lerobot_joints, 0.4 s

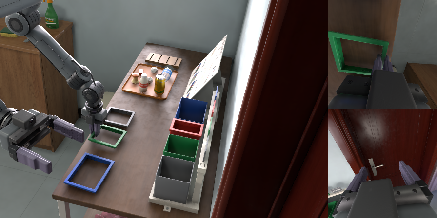R joints -33 19 -12 134 21 -12 6, 438 -246 1287, 100 0 -4, 0 -100 0, 94. L joints -34 -4 12 84 -5 -50 -91, 125 295 801, 0 1 -100, -99 -12 0, 10. Torso joints 720. Base. Camera 815 -651 1797, -30 75 -59, 90 44 9
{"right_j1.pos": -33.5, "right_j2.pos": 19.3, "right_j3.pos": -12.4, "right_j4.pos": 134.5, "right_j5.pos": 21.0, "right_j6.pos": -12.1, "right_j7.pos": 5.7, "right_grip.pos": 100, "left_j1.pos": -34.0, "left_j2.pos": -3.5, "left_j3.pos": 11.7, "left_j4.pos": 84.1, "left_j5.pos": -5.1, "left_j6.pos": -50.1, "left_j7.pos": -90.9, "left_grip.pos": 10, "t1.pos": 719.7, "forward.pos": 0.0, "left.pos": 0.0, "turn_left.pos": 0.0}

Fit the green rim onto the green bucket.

{"right_j1.pos": -33.4, "right_j2.pos": 19.3, "right_j3.pos": -12.4, "right_j4.pos": 134.4, "right_j5.pos": 21.0, "right_j6.pos": -12.0, "right_j7.pos": 5.7, "right_grip.pos": 100, "left_j1.pos": -36.8, "left_j2.pos": -4.3, "left_j3.pos": 12.0, "left_j4.pos": 90.3, "left_j5.pos": -5.7, "left_j6.pos": -53.4, "left_j7.pos": -90.7, "left_grip.pos": 0, "t1.pos": 720.0, "forward.pos": 0.0, "left.pos": 0.1, "turn_left.pos": 0.0}
